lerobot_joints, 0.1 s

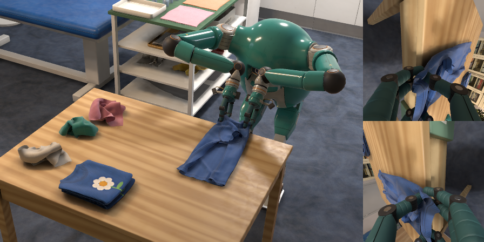R joints 125 55 -87 134 -134 89 110, 518 -53 798, 71 6 -70, -71 1 -71, 0, tips 0 -7 142, 12 7 144, -12 8 144. L joints 128 55 -90 134 -132 89 113, 516 54 799, 70 -4 -71, 71 2 70, 0, tips 0 6 141, 12 -7 144, -12 -7 144. Torso joints 277. Base. Camera 2227 600 1978, -75 -37 -55, -46 89 2
{"right_j1.pos": 125.1, "right_j2.pos": 55.3, "right_j3.pos": -87.0, "right_j4.pos": 134.1, "right_j5.pos": -133.8, "right_j6.pos": 89.4, "right_j7.pos": 110.4, "right_grip.pos": 0, "right_thumb_x.pos": 0.0, "right_thumb_y.pos": -6.9, "right_thumb_z.pos": 141.9, "right_index_x.pos": 11.5, "right_index_y.pos": 7.1, "right_index_z.pos": 143.8, "right_middle_x.pos": -11.5, "right_middle_y.pos": 7.5, "right_middle_z.pos": 144.0, "left_j1.pos": 128.4, "left_j2.pos": 54.9, "left_j3.pos": -90.0, "left_j4.pos": 134.1, "left_j5.pos": -131.9, "left_j6.pos": 88.6, "left_j7.pos": 112.7, "left_grip.pos": 0, "left_thumb_x.pos": 0.0, "left_thumb_y.pos": 5.8, "left_thumb_z.pos": 141.3, "left_index_x.pos": 11.5, "left_index_y.pos": -6.9, "left_index_z.pos": 143.9, "left_middle_x.pos": -11.5, "left_middle_y.pos": -7.0, "left_middle_z.pos": 144.0, "t1.pos": 276.8, "forward.pos": 0.0, "left.pos": 0.0, "turn_left.pos": 0.0}

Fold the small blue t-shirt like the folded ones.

{"right_j1.pos": 127.7, "right_j2.pos": 56.7, "right_j3.pos": -84.2, "right_j4.pos": 131.7, "right_j5.pos": -126.2, "right_j6.pos": 87.6, "right_j7.pos": 106.5, "right_grip.pos": 0, "right_thumb_x.pos": 0.0, "right_thumb_y.pos": 14.1, "right_thumb_z.pos": 129.8, "right_index_x.pos": 11.5, "right_index_y.pos": -8.5, "right_index_z.pos": 136.6, "right_middle_x.pos": -11.5, "right_middle_y.pos": -10.5, "right_middle_z.pos": 136.0, "left_j1.pos": 131.0, "left_j2.pos": 56.8, "left_j3.pos": -87.4, "left_j4.pos": 131.9, "left_j5.pos": -124.7, "left_j6.pos": 86.6, "left_j7.pos": 108.5, "left_grip.pos": 0, "left_thumb_x.pos": 0.0, "left_thumb_y.pos": -13.3, "left_thumb_z.pos": 129.9, "left_index_x.pos": 11.5, "left_index_y.pos": 9.7, "left_index_z.pos": 135.7, "left_middle_x.pos": -11.5, "left_middle_y.pos": 9.7, "left_middle_z.pos": 135.8, "t1.pos": 276.8, "forward.pos": 0.0, "left.pos": 0.0, "turn_left.pos": 0.0}
